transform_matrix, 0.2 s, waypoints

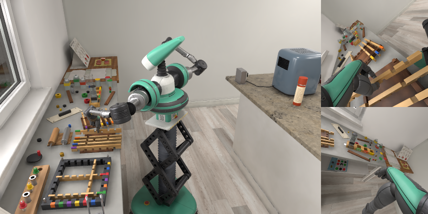R 319 -398 332, 1 1 -100, 99 17 1, 96, tips 15 -12 123, 21 106 124, 4 106 125, -13 107 122, -28 104 102. L 309 343 62, 0 0 -100, -62 79 1, 0, tips 15 -37 124, 16 -58 125, 7 -44 65, -10 -41 58, -21 -40 52. Base. Camera -825 1366 962, 47 -76 -44, -85 -53 -1
right matrix: -0.172 0.985 0.008 0.319 0.985 0.172 0.006 -0.398 0.005 0.009 -1.000 0.332; gripper: 0.096; thumb: 0.015 -0.012 0.123; index: 0.021 0.106 0.124; middle: 0.004 0.106 0.125; ring: -0.013 0.107 0.122; little: -0.028 0.104 0.102
left matrix: -0.788 -0.616 -0.003 0.309 -0.616 0.788 0.004 0.343 0.000 0.005 -1.000 0.062; gripper: 0.000; thumb: 0.015 -0.037 0.124; index: 0.016 -0.058 0.125; middle: 0.007 -0.044 0.065; ring: -0.010 -0.041 0.058; little: -0.021 -0.040 0.052
base: 0.000 0.000 0.000

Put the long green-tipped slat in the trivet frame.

right matrix: -0.169 0.986 0.007 0.318 0.986 0.169 0.006 -0.398 0.005 0.008 -1.000 0.331
left matrix: -0.711 -0.703 -0.004 0.295 -0.703 0.711 0.003 0.372 0.000 0.005 -1.000 0.091; thumb: 0.015 -0.046 0.121; index: 0.018 -0.050 0.122; middle: 0.007 -0.044 0.064; ring: -0.010 -0.041 0.057
base: 0.000 0.001 0.000
